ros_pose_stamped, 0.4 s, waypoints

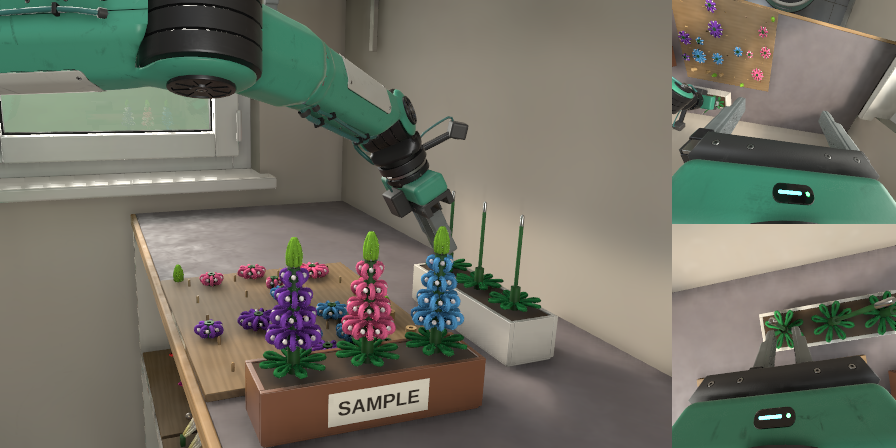R 819 -230 105, 50 -2 -86, -3 -100 1, 24. L 626 62 431, 0 0 -100, 0 100 0, 110. Base. Camera 315 -996 358, 38 89 -25, 92 -39 2
right_pose: {position: {x: 0.8188, y: -0.2305, z: 0.1052}, orientation: {x: 0.965, y: -0.013, z: 0.261, w: 0.007}}
right_gripper: {position: 0.0241}
left_pose: {position: {x: 0.6264, y: 0.0619, z: 0.4308}, orientation: {x: 0.000, y: -1.000, z: -0.001, w: 0.001}}
left_gripper: {position: 0.1100}
base: {forward: 0.0000, left: 0.0000, turn_left: 0.000}

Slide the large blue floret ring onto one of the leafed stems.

right_pose: {position: {x: 0.7484, y: -0.2559, z: 0.1102}, orientation: {x: 0.963, y: -0.066, z: 0.261, w: 0.021}}
right_gripper: {position: 0.0661}
left_pose: {position: {x: 0.6258, y: 0.0619, z: 0.4312}, orientation: {x: 0.000, y: -1.000, z: -0.001, w: 0.001}}
